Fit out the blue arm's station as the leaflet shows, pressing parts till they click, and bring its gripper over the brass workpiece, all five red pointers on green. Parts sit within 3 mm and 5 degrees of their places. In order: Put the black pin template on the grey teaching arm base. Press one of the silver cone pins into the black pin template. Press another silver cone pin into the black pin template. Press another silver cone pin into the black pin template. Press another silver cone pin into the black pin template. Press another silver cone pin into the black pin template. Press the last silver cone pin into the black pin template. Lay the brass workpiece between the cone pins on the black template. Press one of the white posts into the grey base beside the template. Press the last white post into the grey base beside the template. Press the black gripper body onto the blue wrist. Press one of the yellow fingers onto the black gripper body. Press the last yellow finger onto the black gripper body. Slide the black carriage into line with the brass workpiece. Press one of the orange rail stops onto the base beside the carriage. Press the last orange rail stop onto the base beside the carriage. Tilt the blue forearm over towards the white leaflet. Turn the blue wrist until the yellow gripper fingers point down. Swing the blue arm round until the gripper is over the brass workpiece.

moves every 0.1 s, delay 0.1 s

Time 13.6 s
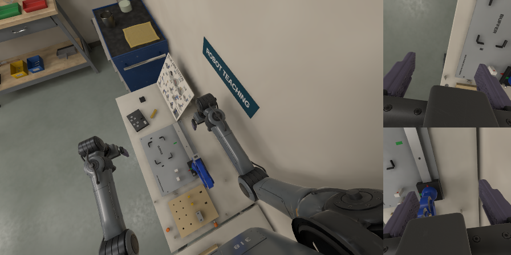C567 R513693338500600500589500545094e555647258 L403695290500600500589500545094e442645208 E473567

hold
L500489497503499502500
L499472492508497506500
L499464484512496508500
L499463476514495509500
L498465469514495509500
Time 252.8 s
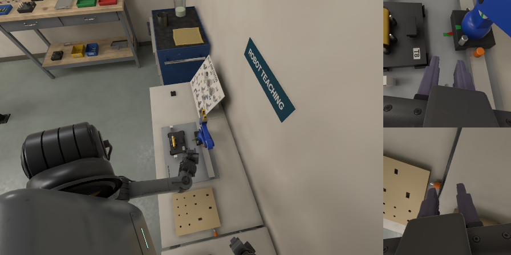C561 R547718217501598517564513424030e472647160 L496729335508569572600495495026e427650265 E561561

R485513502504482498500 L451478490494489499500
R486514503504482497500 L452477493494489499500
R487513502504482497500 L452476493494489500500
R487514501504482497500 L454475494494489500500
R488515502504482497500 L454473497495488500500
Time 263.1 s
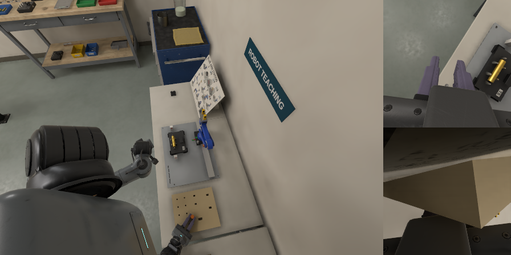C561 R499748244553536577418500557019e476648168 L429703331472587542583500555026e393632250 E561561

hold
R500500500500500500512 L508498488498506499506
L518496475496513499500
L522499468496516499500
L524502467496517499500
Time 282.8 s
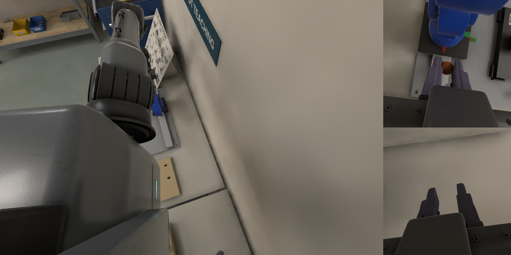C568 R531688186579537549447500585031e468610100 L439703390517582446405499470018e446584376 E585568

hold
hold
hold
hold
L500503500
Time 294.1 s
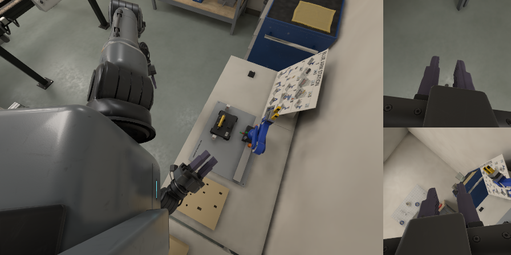C568 R514626275571470564565564459031e412624180 L438696393517582445405499470025e449581376 E585568

B491504523
hold
hold
hold
hold
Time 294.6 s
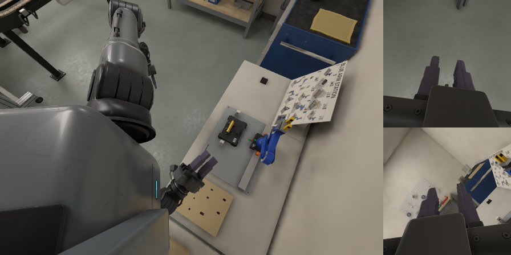C568 R515626275571470564565564459031e412624179 L439697393517582445405500470025e445581376 E585568

hold
hold
hold
R500502500 L500502500
R500509500e500509500 L500509500e500509500
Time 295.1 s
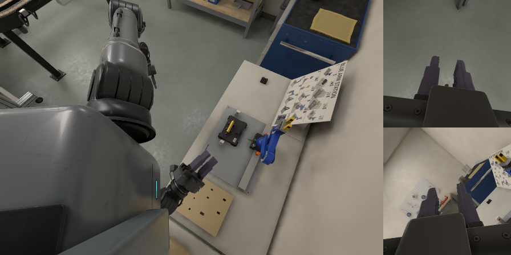C568 R515626275571470564565564459031e412624179 L438697393517582445405500470025e445581376 E585568

R500517500e500518500 L500518500e500518500
R500523500e500522500 L500523499e500523500
R500524500e501522500 L500524500e499523499
R500523500e501521500 L500523500e499522499
R500517500e499519500 L500518500e501518500
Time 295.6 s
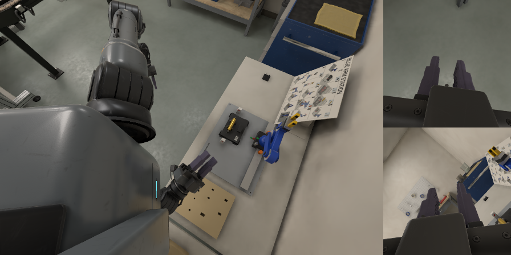C568 R515627275571470564565564459031e413623179 L438698393517582445405500470025e445581376 E585568

R500509500e498513500 L500509500e502510501
hold
hold
hold
hold
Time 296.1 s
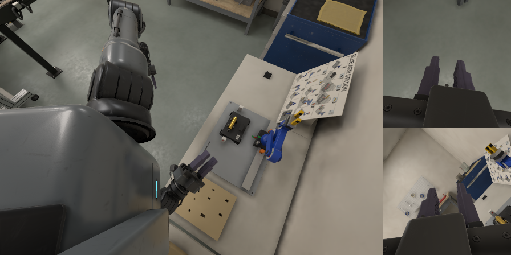C568 R515626275571470564565564459031e412624179 L438696393517582445405500470025e445581376 E585568

hold
L501501499
L506503496500500498500
L514507491499499495500
L522511485499499492500
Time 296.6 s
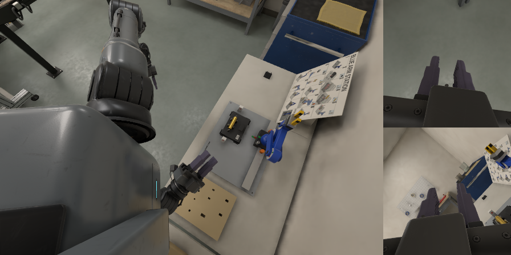C568 R515626275571470564565564459031e412624179 L440697392519581445405502470025e445581376 E585568

L531513479499499489500
L540514475499498487500e498502499
L550513471499498485500e498501499
L557510467499498483500e498504498
L567506464500498480500e497507498
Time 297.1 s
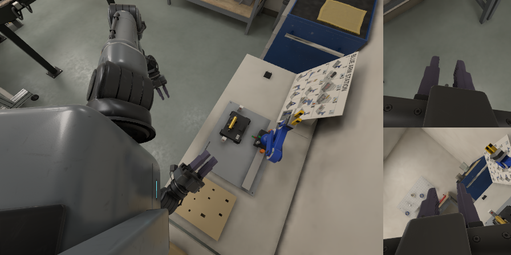C568 R515626275571470564565564459031e412624179 L462704379539573444409523467025e444584375 E585568

L573500461500498479500e497507498
L579491461501499478500e497506498
L582481462502499478500e497505498
L584472462502499477500e496505497
L583462463503500477500e495506497
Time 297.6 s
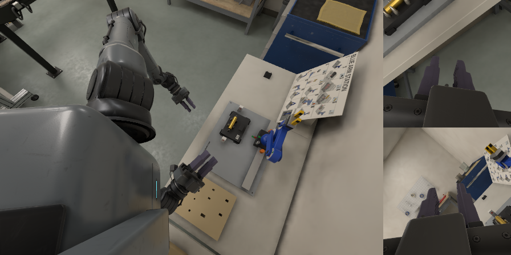C568 R515626275571470564565564459031e412624179 L504700357567552446427558465025e443587374 E585568

L579452465505500477500e495504498
L573443468506501477500e495503498
L567437471507501478500e494504497
L558433473508501479500e494503497
L549432476508502480500e495502498
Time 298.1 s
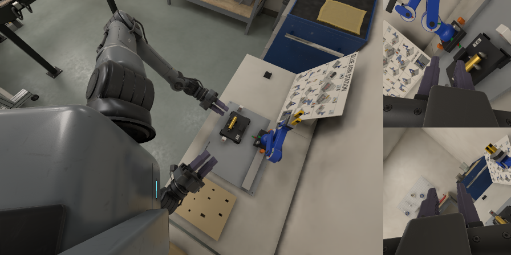C568 R515626275571470564565564459031e412624179 L545670339583525449458587474025e440589373 E585568

L539433479509502481500e495502498
L530436481509501483500e494501498
L523442483509501485500e495501498
L517450485508501487500e496502498
L511457488507501489500e496501498
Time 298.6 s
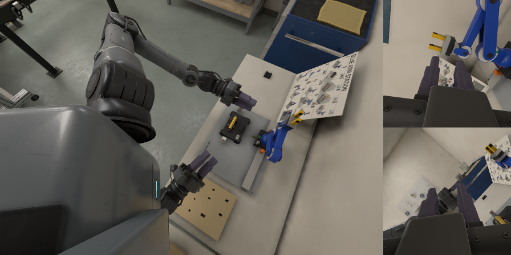C568 R515626275571470564565564459031e412624179 L563635328586506449488599491025e438590372 E585568

L507466491506501491500e497500499
L504477494505500494500e498500499
L502487496503500496500
L501495498
hold
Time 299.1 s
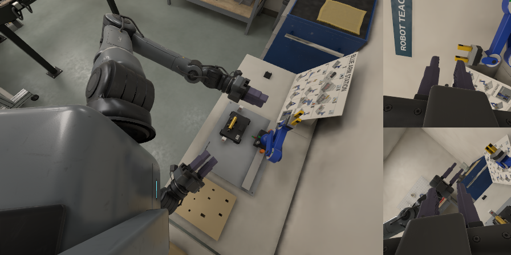C568 R515626275571470564565564459031e412624179 L566622324586500449500600501025e436590371 E585568

hold
hold
L509515495499500500510
L518530490
L522535487
L521537487
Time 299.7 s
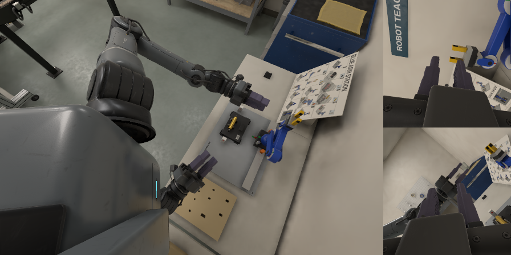C568 R515626275571470564565564459031e412624179 L570628322586500449500600499031e442594372 E585568

L520537486500500501500
L521537486
L522537486
L521536487
L519530488
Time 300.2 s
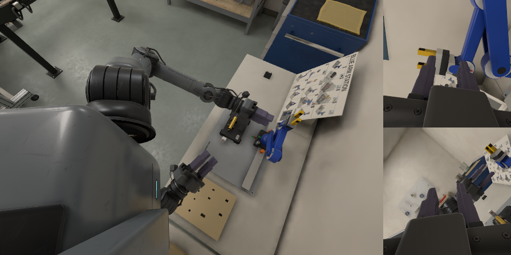C568 R515626275571470564565564459031e412624179 L582649315586500449500600499035e453615362 E585568

L516522490
L510512495
hold
L500501500
L500500500
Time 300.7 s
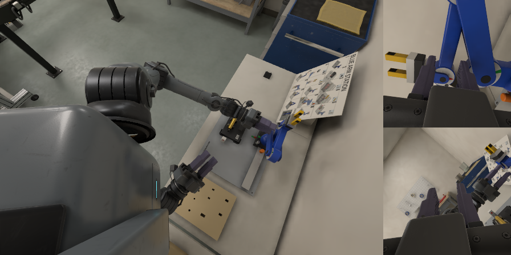C568 R515626275571470564565564459031e412624179 L589659311586500449500600499035e460624356 E585568

hold
hold
hold
hold
L501499500
hold
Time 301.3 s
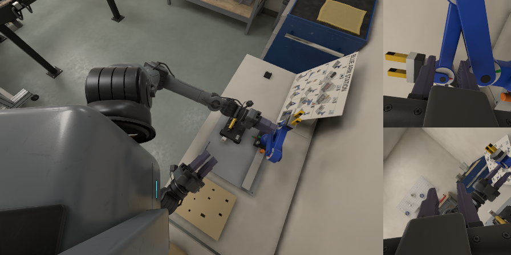C568 R515626275571470564565564459031e412624179 L589659310586500449500600499035e460624356 E585568

hold
hold
L513501492
L525501485501499500500
L526500485
L517501490
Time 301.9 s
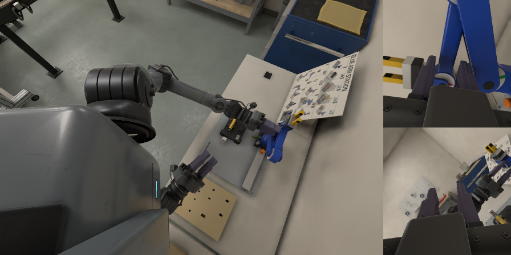C568 R515626275571470564565564459031e412624179 L595659307586500449500600500035e464626353 E585568

L508501496500500500500
hold
hold
hold
hold
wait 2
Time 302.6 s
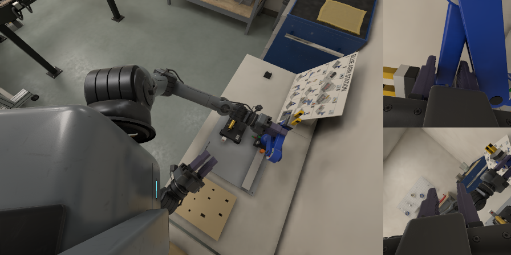C568 R515626275571470564565564459031e412624179 L599659305586500449500600500035e468628351 E585568

L499501500
hold
hold
L500500500500500500465
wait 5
L500500500501500500500
L500496500505500497500
